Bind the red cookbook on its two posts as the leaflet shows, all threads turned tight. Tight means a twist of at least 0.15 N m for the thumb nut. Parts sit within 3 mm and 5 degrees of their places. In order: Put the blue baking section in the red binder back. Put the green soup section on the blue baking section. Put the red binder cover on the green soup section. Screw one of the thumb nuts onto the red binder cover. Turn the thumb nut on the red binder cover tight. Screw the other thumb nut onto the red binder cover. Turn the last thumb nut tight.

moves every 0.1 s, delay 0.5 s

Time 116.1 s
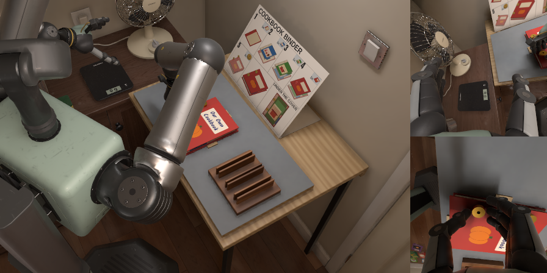C553 R478780491500600500571500570029t500476645i523523646m500522646r477523646e501661433 L422725524560558555535543417126t500576645i523426647m500426647r477426647e409621461

R501500498500543500500t500518492i500493497m500491497r500493497
R501499499500550500500t500514494i500494498m500492497r500494498
R502499499500552500500t500512495m500491497r500496499
R502499499500553499500t500510496m500490497
R502498499500553499500t500510497
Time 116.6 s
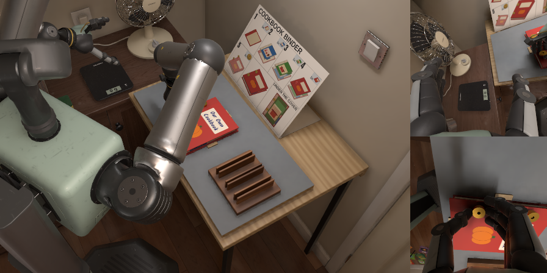C553 R478780491500600500578500562022t500480645i523519646m500520647r477518646e502662433 L421725524560558555535543417126t500576645i523426647m500426647r477426647e409621461

R502499498500553500500t500509497i500501501m500491498r500500501
R502499498500552500500t500508497m500492498r500501501
R502499498500551500500t500507498r500502501
R502499497500552500500t500506498i500502501m500495499
R502499497500552500500t500504499r500502501
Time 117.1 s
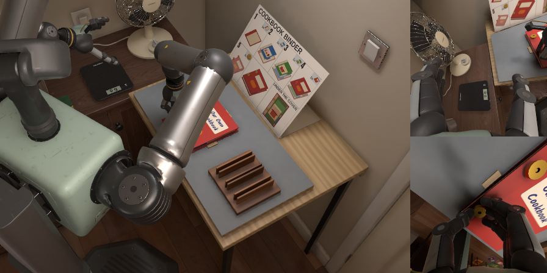C553 R477780491500600499597500477018t500484644i523512644m500520646r477512644e508670433 L421725524560558555535543417126t500576645i523426647m500426647r477426647e409621461

R501499497500552500500t500504499i500503501m500496499r500503501e501506500
R501499497499552500500t500503499e499503501
R501499497499552500500t500503499m500497499e498499501
R501500498500552500500t500503499i500502500r500502500
R500499498500552500500e500501500
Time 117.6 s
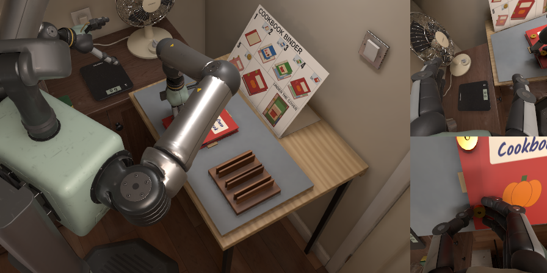C553 R477780491499600500535500406019t500483645i523514645m500519647r477513645e512678432 L421725524560558555535543417126t500576645i523426647m500426647r477426647e409621460

R500499498500552500500e498498501
R500499498500551500500t500504499e498499501
R499499498500552500500t500505498i500499500m500495499r500499500e498499501
R499499498500552500500t500506498i500498500r500498500e497501502
R499499499500552500500e497500502
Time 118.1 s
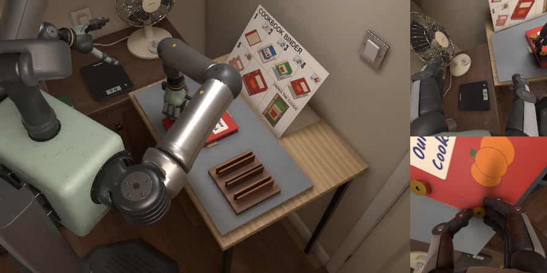C553 R478780491500600500441500419020t500481645i523516646m500519647r477516646e513681431 L421725524560558555535542417126t500576645i523426647m500426647r477426647e409621460

R500499499500552500500t500506498m500494498e499503501
R500499499500552500500m500495498e500501500
R500499499500552500500t500504499e499502501
R500499499500552500500m500496499r500501500e498500501
R500500499500551500500t500503499i500501500e498498501
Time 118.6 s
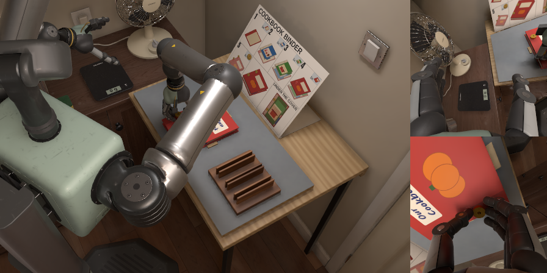C553 R478780491500600500400500505020t500482645i523517646m500519647r477516646e513680431 L422725524560558555535543417126t500576645i523426647m500426647r477426647e409621460

R500499499500552500500t500503499e500501500
R500499499500552500500
R501499499500552500500e502511500
R501499499500549500500e499503501
R501499499500531499500t500504499
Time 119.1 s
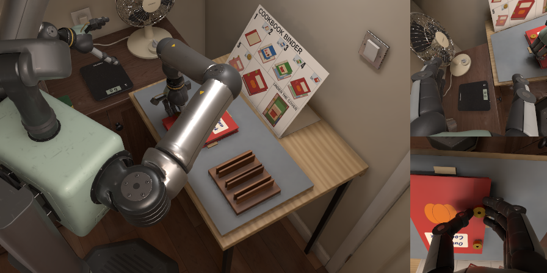C553 R478780491500600500449500586020t500482645i523516646m500519647r477515646e513680432 L422725524560558555535543417126t500576645i523426647m500426647r477426647e409621460

R500499499
R500499499501501500500
hold
hold
R500499499500498500500t500504499m500497499
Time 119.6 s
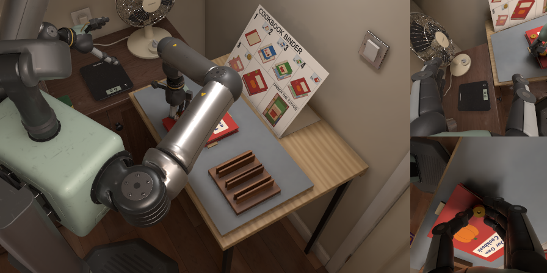C553 R478780491500600499542501591020t500481645i523516646m500519647r477516646e513682432 L422725524560558555535543417126t500576645i523426647m500426647r477426647e409621460

R500499499500496500500t500501500m500499500
R500499499500491500500t500499500m500501500
R500499499500484500500i500501500r500501500e497493501
R500499499500468500500t500499500i500502500m500501500r500502500
R500499498500453500500t500499500m500502500
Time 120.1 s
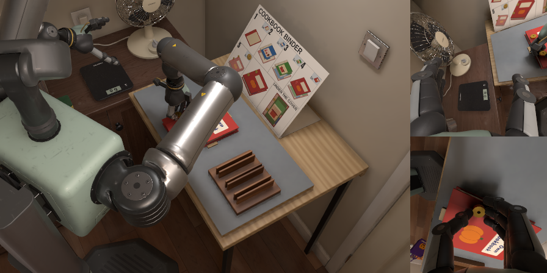C553 R478780491500600500550500587020t500481645i523516646m500519647r477516646e513682432 L422725524560558555535543417126t500576645i523426647m500426647r477426647e409621460

R500499499500447500500t500497500i500504500m500504500r500504500e493486502
R500499499500445500500t500496500i500503500r500503500
R500499499500445500500m500502500
R500499498500445500500i500502501r500502501e492485501
R500499498500445500500m500499500
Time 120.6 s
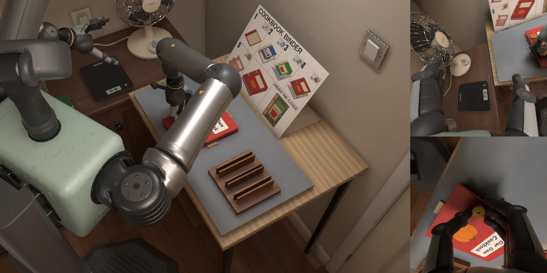C553 R478780491500600500522500598023t500479646i523517646m500520647r477517646e512679432 L422725524560558555535543417126t500576645i523426647m500426647r477426647e409621460

R500499499500445500500r500502501e489484501
R500499499500445501500t500500499i500501500r500501500
R500499499500446500500e495495501
R500499498500445500500e499501501
R500499499500445500500e500503501
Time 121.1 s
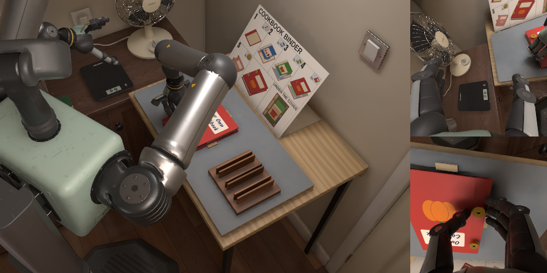C553 R478780491500600500427500569030t500476646i523521646m500523647r477520646e509671432 L422725524560558555535543417126t500576645i523426647m500426647r477426647e409621460

R501499499501445500500e500500500
R500499499501445500500e499501501
R500499499500445500500e499502501
R500499498500445500500e499502501
R500500498500445500500e499501501
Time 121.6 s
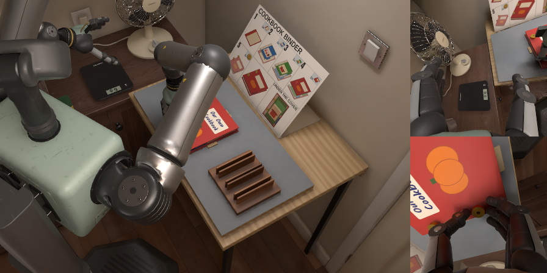C553 R478780491500600500404500472029t500476645i523522647m500522647r477522646e505666433 L421725524560558555535543417126t500576645i523426647m500426647r477426647e409621460

R500499499500445500500e498500501
R500499499500445500500e499502501
R500499499500445500500e500503501
R500499499500444500500e497499501
R500499498501445500500e497499501
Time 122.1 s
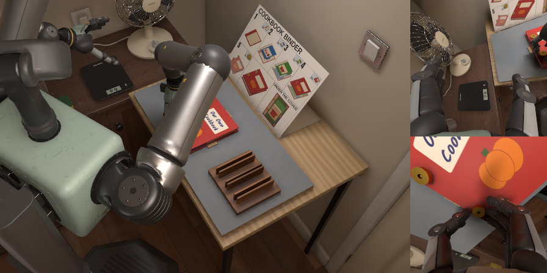C553 R478780491500600500476500403029t500475645i523522647m500522647r477522646e505666433 L421725524560558555535543417126t500576645i523426647m500426647r477426647e409621460

R500499497501445500500e500500500
R502499497500445500500e500500500
R502500497500445500500e500500500
R501500497500445500500
R502499497500445500500
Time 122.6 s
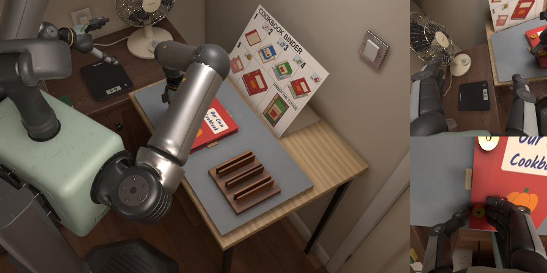C553 R478780491500600499572500431029t500475645i523522647m500522647r477522646e504665433 L422725524560558555535543417126t500576645i523426647m500426647r477426647e409621460

R501498497500449500500
R501499498500468500500
R501499498500489500500
R501499499
hold
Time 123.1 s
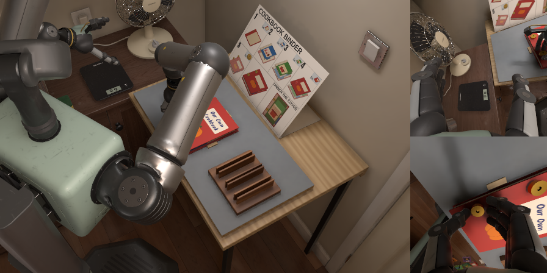C553 R479780490500600500596500528029t500475645i523522647m500522647r477522646e504663433 L422725524560558555535543417126t500576645i523426647m500426647r477426647e409621460

hold
hold
R500500498501501501500t500501500i500498500m500498500r500499500
Rt500505500i500495500m500494500r500495500
R501500499501502500500t500508500i500492500m500491500r500492500
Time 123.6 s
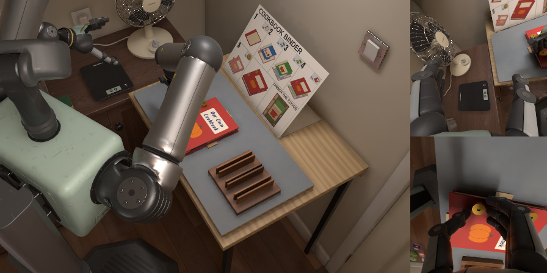C553 R479780490501600499571500570029t500475645i523522647m500522647r477522646e500659433 L421725524560558555535543417126t500576645i523426647m500426647r477426647e409621460

R500499499500503500500t500511500i500490500m500494500r500490500
R499499498500504500500t500505500i500495500m500494500r500495500
R499499498500505500500t500499500i500495500m500499499r500495500
R500499499500510500500t500509496i500497498m500492497r500497498
R499500498500517500500t500519491i500492496m500487494r500492496
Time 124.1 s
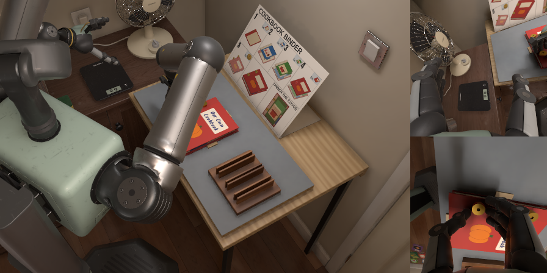C553 R479780489500600500572500569024t500477645i523520647m500519647r477520646e501660432 L421725524560558555535543417126t500576645i523426647m500426647r477426647e409621460

R498500498500532500500t500526487i500490495m500484494r500490495
R498499498500546500500m500483494
R499498499500552500500t500521490m500482493
R499498500500553500500t500522488i500491496m500480492r500497499
R500499500500553500500i500491497
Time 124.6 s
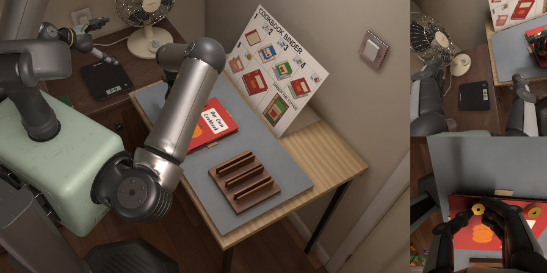C553 R479780489500600500581500559017t500482645i523511646m500517647r477511646e502660432 L422725524560558555535543417126t500576645i523426647m500426647r477426647e409621460

R500499500501553500500t500522489r500499500
R500498500500554500500
R501498500500554500500
R501499500500554499500
R501499500500554500500
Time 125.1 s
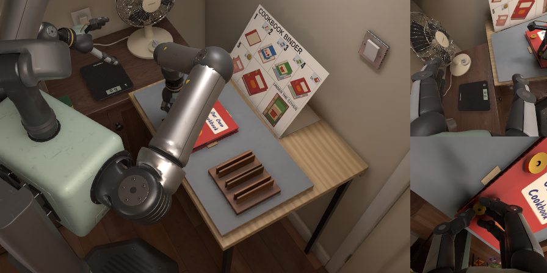C553 R477780489500600500597500475014t500486644i523509645m500517647r477502641e507667432 L421725524560558555535543417126t500576645i523426647m500426647r477426647e409621460

R502499500500553500500t500521490i500493497r500501501
R502499499500553500500e500508501
R503499499500554500500e499503501
R503499499500554500500e499503501
R503499499500554500500t500520490i500494497m500481493e499503501
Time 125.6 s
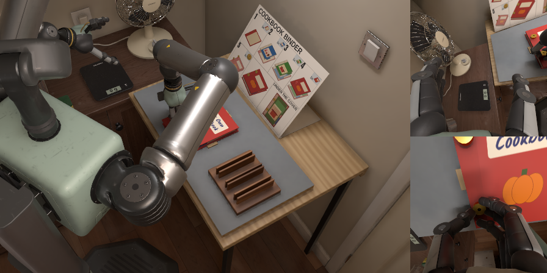C553 R476780491501600500531500405014t500485644i523509645m500517647r477501641e511676432 L421725524560558555535542417126t500576645i523426647m500426647r477426647e409621460

R503499498500553500500e498500501
R503499498500553500500e498500501
R503499497499553500500e498500501
R503499497499554500500
R502499497500553500500e501504500
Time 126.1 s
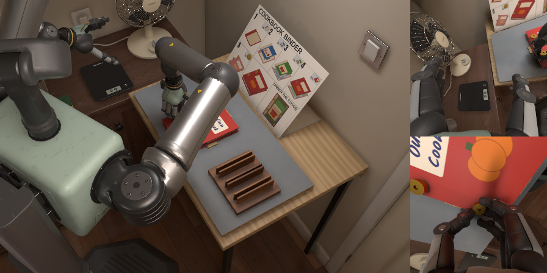C553 R477780492500600500436500423014t500485644i523509645m500517647r477502642e511680433 L421725524560558555535543417126t500576645i523426647m500426647r477426647e409621460

R502499496500553500500e502499499
R502499496500553500500t500519491i500494498r500501500e501498499
R501499496500553500500e501499499
R501499496500553499500t500516492i500495498m500482493r500502500e502501499
R500499496500554500500t500517492m500481493r500501500e500500500
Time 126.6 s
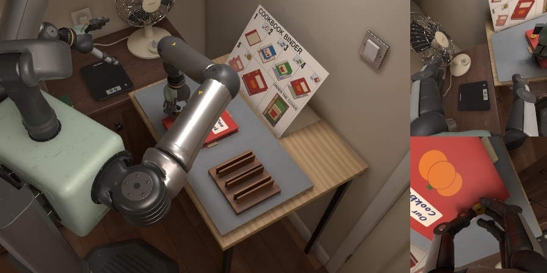C553 R478780493499600499401500513014t500485644i523509645m500517647r477502642e512681432 L422725524560558555535543417126t500576645i523426647m500426647r477426647e409621460

R500499497500550500500t500516493m500482493e500500500
R500499498499531500500t500514494i500497499m500483494r500502501
Rt500516492i500495498m500482493r500501500
R500499500500502500500t500519491i500494498m500481493r500499500
Rt500520490m500480492r500498499
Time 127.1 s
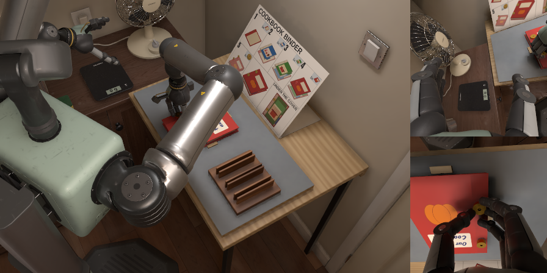C553 R480780491500600500458500591014t500485644i523510645m500517647r477503642e514681431 L422725524560558555535543417126t500576645i523426647m500426647r477426647e409621460

hold
R500499499500503500500
R500499498500516500500t500519491
R500499498500531500500e501507500
R500499498500538500500
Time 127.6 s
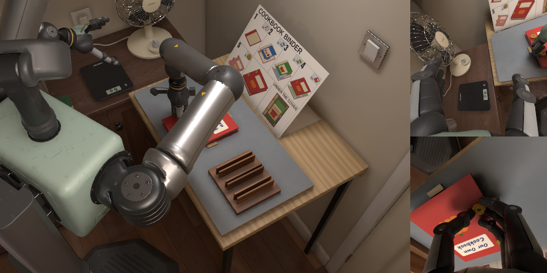C553 R480780491500600500494500600014t500485644i523509645m500517647r477503642e514681431 L422725524560558555535543417126t500576645i523426647m500426647r477426647e409621460

R500499498500537500500e500499500
R500499497500524500500
hold
R501498499499502500500
hold
hold
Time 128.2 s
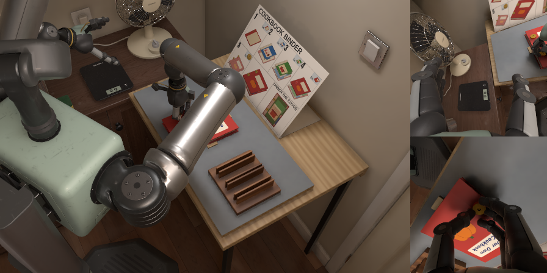C553 R479780490500600501532500595014t500485644i523509645m500517647r477503642e515683430 L421725524560558555535543417126t500576645i523426647m500426647r477426647e409621460

hold
hold
hold
Ri500496498
hold
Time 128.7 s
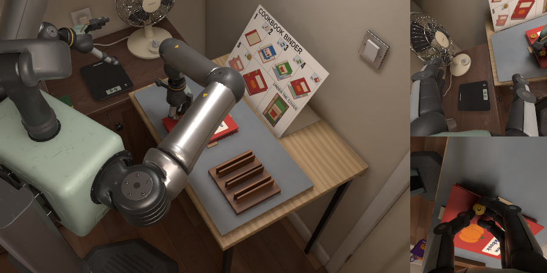C553 R479780490500600500551500586014t500485644i523509645m500517647r477503642e515682431 L421725524560558555535543417126t500576645i523426647m500426647r477426647e409621460

Rt500515494i500497499m500484494
Rt500506498i500499500m500494498
Rt500499500i500501500m500501500
Rr500501500
Ri500501500r500502500
Rt500500499i500502500m500501500
Rt500498500i500504500m500502500r500504501
Rt500494499i500511500m500506499r500510502
Rt500488500i500517501m500508499r500517503
Rt500487500i500519500m500508499r500519503
Rt500492501i500511501m500505500r500515503
Ri500504500m500502500
Ri500499501
Rr500502500
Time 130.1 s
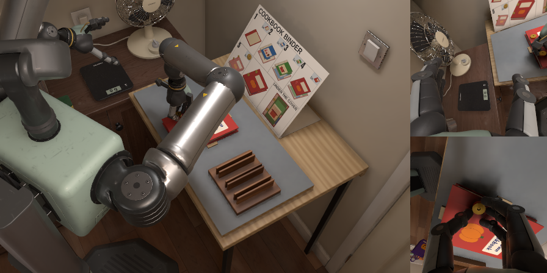C553 R479780490500600500551500586025t500480644i523516645m500523647r477509643e515682431 L421725524560558555535543417126t500576645i523426647m500426647r477426647e409621460

R500497498
R500494498r500501500
R500490499
R500479499
R500467498e500479497
R500461498e497469496
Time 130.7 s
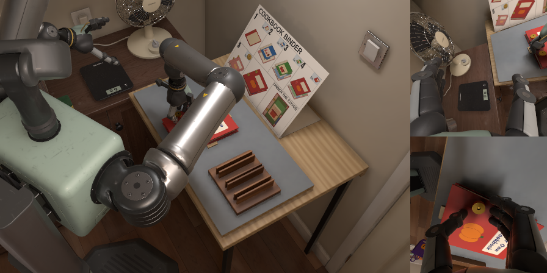C553 R479780490500600500551500586041t500470645i523528647m500528647r477527647e515682431 L422725524560558555535543417126t500576645i523426647m500426647r477426647e409621460

R500462499e496469495
R499471499e496480497
R500481499500500500500e496485498
R501491499e497490499
hold
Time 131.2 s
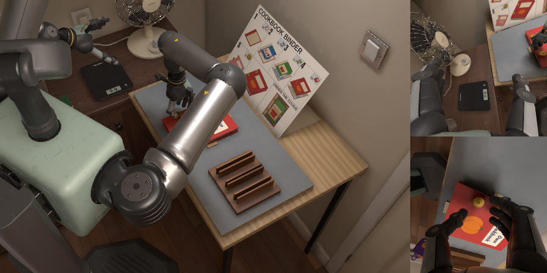C553 R479771490500600500551500586041t500470645i523528647m500528647r477528647e515676429 L422725524560558555535543417126t500576645i523426647m500426647r477426647e409621460

R500499498
hold
hold
hold
hold
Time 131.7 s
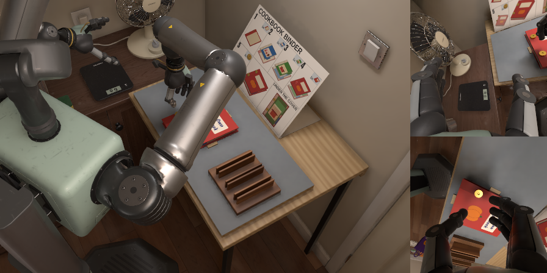C553 R479758490500600500551500586041t500470645i523528647m500528647r477528647e514665427 L421725524560558555535543417126t500576645i523426647m500426647r477426647e409621460

hold
hold
hold
hold
hold
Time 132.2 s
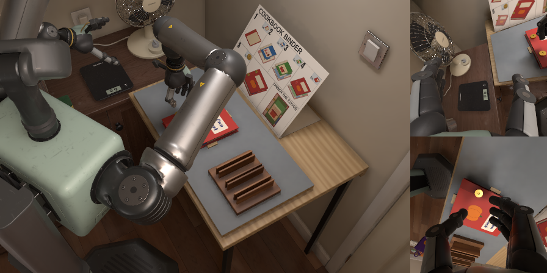C553 R479757490500600500551500586041t500470645i523528647m500528647r477528647e514665427 L422725524560558555535543417126t500576645i523426647m500426647r477426647e409621461

hold
hold
hold
hold
hold
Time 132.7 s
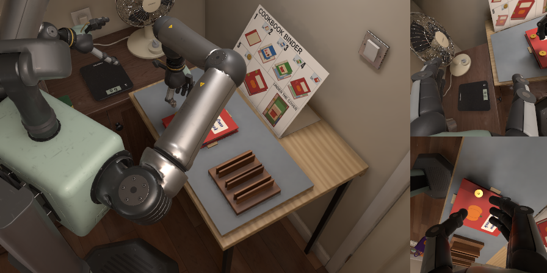C553 R479758490500600500551500586041t500470645i523528647m500528647r477528647e514665427 L422725524560558555535543417126t500576645i523426647m500426647r477426647e409621461

done
